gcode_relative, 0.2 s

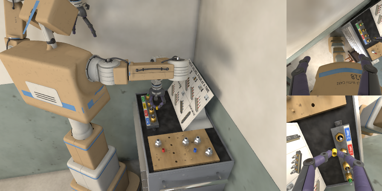R 287 -388 122, 0 0 -100, -26 97 0, 10, tips 0 -13 146, 0 14 146. L 296 60 535, 0 0 -100, 0 -100 0, 126, tips 0 75 146, 0 -74 147. Base. Camera -552 -729 941, 69 36 -63, 42 -91 -6

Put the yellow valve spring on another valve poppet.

T1 G91 G1 X32.4 Y31.1 Z-0.4 A0.0 B0.0 C0.0 S0.0
